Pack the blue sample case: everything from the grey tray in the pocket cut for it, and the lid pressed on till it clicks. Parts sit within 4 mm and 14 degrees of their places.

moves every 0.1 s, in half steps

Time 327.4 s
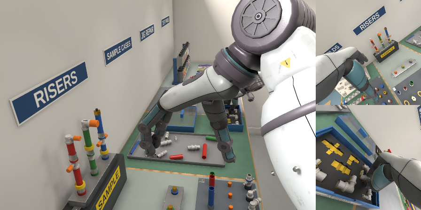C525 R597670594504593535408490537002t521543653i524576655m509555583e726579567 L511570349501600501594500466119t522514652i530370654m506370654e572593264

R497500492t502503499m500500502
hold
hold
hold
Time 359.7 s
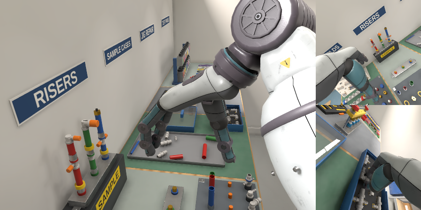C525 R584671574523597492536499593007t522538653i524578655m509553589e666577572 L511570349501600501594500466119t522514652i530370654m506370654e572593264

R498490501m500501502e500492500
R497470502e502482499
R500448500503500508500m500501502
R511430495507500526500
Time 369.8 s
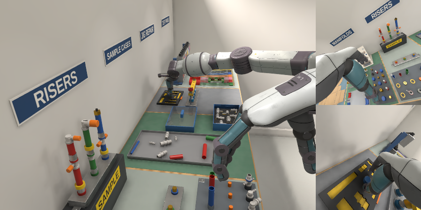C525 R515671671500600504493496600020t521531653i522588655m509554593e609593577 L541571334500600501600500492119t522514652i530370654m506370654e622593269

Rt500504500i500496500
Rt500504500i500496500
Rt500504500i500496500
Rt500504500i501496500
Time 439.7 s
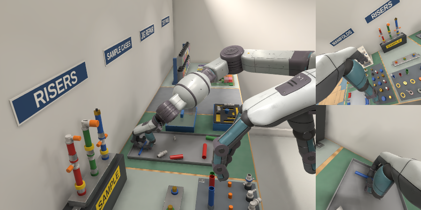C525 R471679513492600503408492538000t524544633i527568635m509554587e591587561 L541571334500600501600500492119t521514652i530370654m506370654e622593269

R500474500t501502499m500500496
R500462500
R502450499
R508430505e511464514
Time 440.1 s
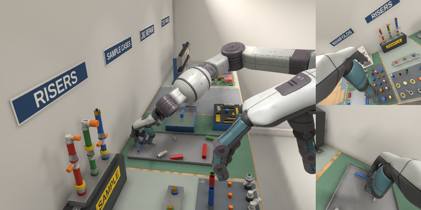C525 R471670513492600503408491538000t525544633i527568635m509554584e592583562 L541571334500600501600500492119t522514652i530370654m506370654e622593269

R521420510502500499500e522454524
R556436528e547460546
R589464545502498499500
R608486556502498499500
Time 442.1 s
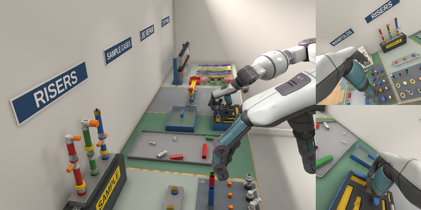C525 R579659567493599511405490531000t525544633i527568635m509554584e709589598 L541570334500600501600500492119t522514652i530370654m506370654e622594269

R609502554502498499500e646520453
R605502551e637510443
R598500549502498499500e621502441
R581500541e597496447
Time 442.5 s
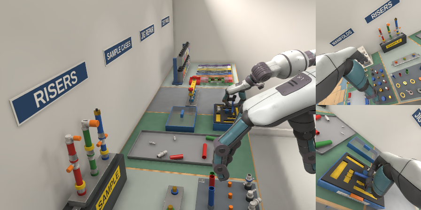C525 R601659578493599513405490529000t525544633i527568635m509554584e739592587 L541570334500600501600500492119t522514652i530370654m506370654e622594269

R560502530e567490459
R532502517e535496477
hold
R498502501
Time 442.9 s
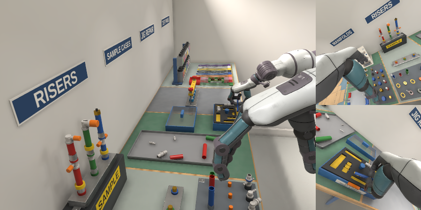C525 R607659581493599513405490529000t525544633i527568635m509554584e749591581 L541570334500600501600500492119t522514652i530370654m506370654e622593269

hold
hold
hold
hold
R501498497
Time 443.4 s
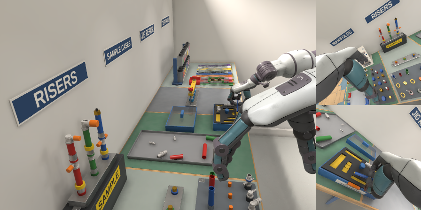C525 R607659581494599513405490529000t525544633i527568635m509554584e749591581 L541570334500600501600500492119t522514652i530370654m506370654e622593269

hold
R500500500
hold
hold
R502516503496502500500
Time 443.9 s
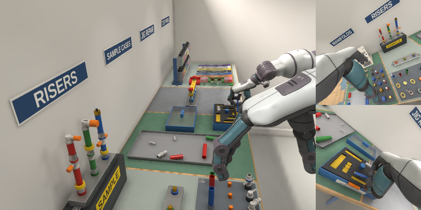C525 R607659581493599512405490529000t525544633i527568635m509554584e749591581 L541570334500600501600500492119t522514652i530370654m506370654e622593269

R504532507491504501500t500502499
R504536507489504502500
R500532504492504503500
R499526503e500510500
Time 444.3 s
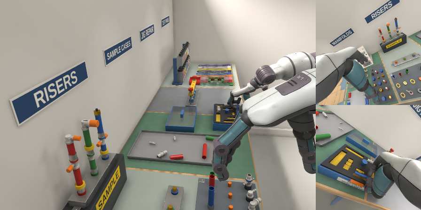C525 R608666582493600506406491533000t524544633i527568635m509554584e749591581 L541570334500600501600500492119t522514652i530370654m506370654e622593269

R498518501m500500501e497514499
R499508498e502510499
R500502496e498500501
R500500496e497496502
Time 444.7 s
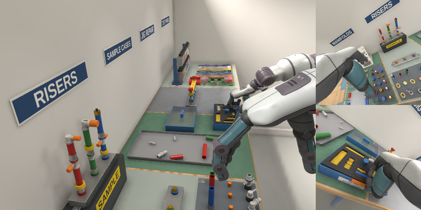C525 R607668581492600506406491533000t524544633i527568635m509554585e748593581 L541570334500600501600500492119t522514652i530370654m506370654e622593269

R500502496e498502501
R498502494
R498498494
R500498496
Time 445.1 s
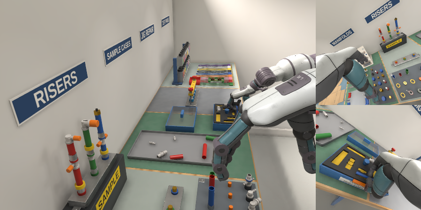C525 R607668580492600506406491533000t524544633i527568635m509554585e748593581 L541570334500600501600500492119t522514652i530370654m506370654e622593269

hold
hold
hold
Rt500501500i500499500
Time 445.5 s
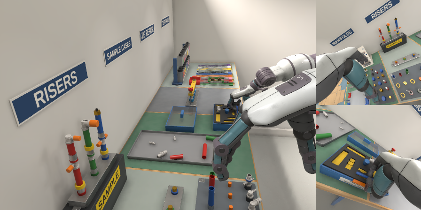C525 R607668580492600506406491533000t524544633i527568635m509554585e748593581 L541570334500600501600500492119t522514652i530370654m506370654e622593269

Rt499500500i500499500
Rt500499500i500501500
hold
Rt501498500i500502500
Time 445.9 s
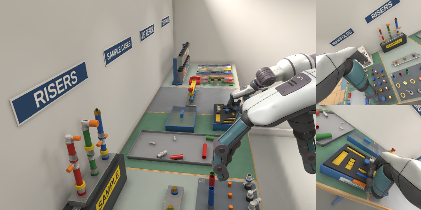C525 R607668580492600506406491533000t524543633i527569636m509554585e748593581 L541571334500600501600500492119t522514652i530370654m506370654e622593269

Rt500496500i499506500m500500503
Rt500495500i499508499m500500505
Rt500497500m500500506
Rt500499500m500500503
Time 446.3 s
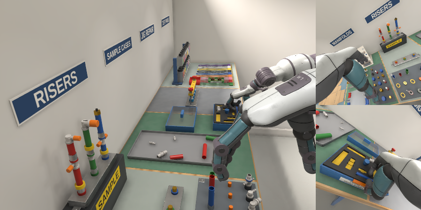C525 R607668580492600506406491533006t524539633i526576635m509554590e748593581 L541570334500600501600500492119t522514652i530370654m506370654e622593269

Rm500500503
Ri500500501
hold
R499488498
R501466497
R486454490
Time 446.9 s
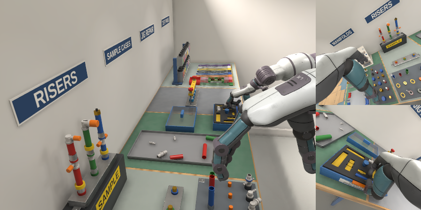C525 R607665580492600506406491533006t524539633i526577636m509554593e749592581 L541570334500600501600500492119t522514652i530370654m506370654e622593269

R455456479499496498500e459496529
R421472466498492497500e412500552
R398490456498490497500e381496563
R388502451498490497500e363488565
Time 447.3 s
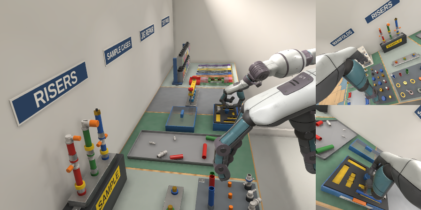C525 R593658573494600505404493528006t524539633i526577636m509554593e733591590 L541570334500600501600500492119t522514652i530370654m506370654e622593269

R385504448499490498500e354484554
R384502446499492498500e350482544
R386502445499492498500
R385502448499490498500
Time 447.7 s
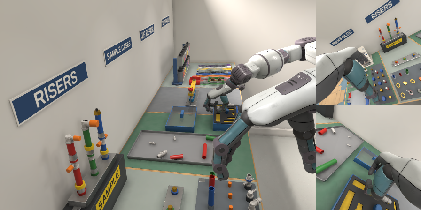C525 R568659562495600503403495522006t524539633i526577636m509554593e701587600 L541570334500600501600500492119t522514652i530370654m506370654e622593269

R387508447499490498500
R385504448499490498500
R385504448499490498500
R385504448499490498500e362476485
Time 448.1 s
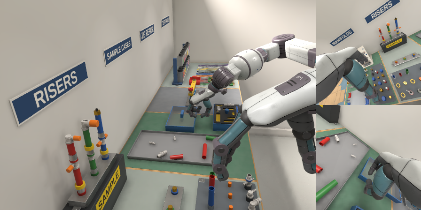C525 R544660551498600502401498515006t524539633i526577636m509554593e669582601 L541571334500600500600500492119t522514652i530370654m506370654e622593269

R385506448499490498500e362474475
R389512450499490498500
R399528454499490498500
R420542464500492500500
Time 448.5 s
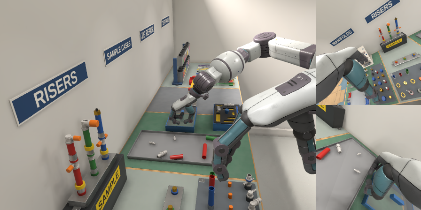C525 R523662541500600500400500508006t524539633i526577636m509554593e642578595 L541571334500600500600500492119t522514652i530370654m506370654e622594269

R444552476
R471544488499498503500e460508483
R491522497e483502492
hold
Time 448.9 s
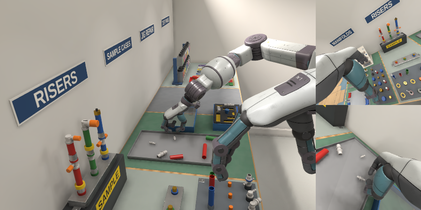C525 R512672536500600500400500505006t524539633i526577636m509554593e631579591 L540571334500600501600500492119t522514652i530370654m506370654e622593269

R504500502500500500500
hold
hold
R497514485500502500500t500497501i499503500
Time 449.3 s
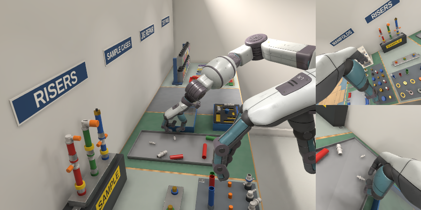C525 R512671536500600500400500505006t524539633i526577636m509554593e632579591 L541570334500600501600500492119t522514652i530370654m506370654e622593269

R497526473500504500500
R497534473500504500500
R497532485500504500500
R500528493
